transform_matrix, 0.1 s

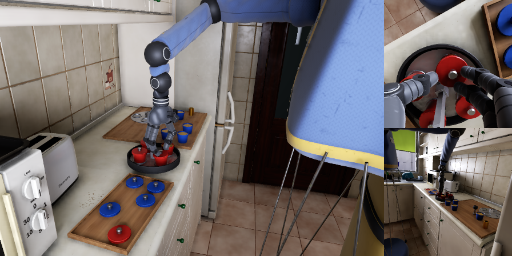R 627 -86 982, 0 0 -100, 32 95 0, 32, tips 0 -28 177, 15 30 178, -15 21 177. Base. Camera 156 759 1462, 35 -86 -38, -92 -39 4
matrix: -0.948 0.319 0.004 0.627 0.319 0.948 -0.003 -0.086 -0.005 -0.001 -1.000 0.982; gripper: 0.032; thumb: 0.000 -0.028 0.177; index: 0.015 0.030 0.178; middle: -0.015 0.021 0.177
base: 0.000 0.000 0.000

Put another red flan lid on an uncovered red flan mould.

matrix: -0.948 0.319 0.003 0.627 0.319 0.948 -0.004 -0.085 -0.004 -0.002 -1.000 0.988; gripper: 0.030; thumb: 0.000 -0.025 0.177; index: 0.015 0.031 0.179; middle: -0.015 0.024 0.178
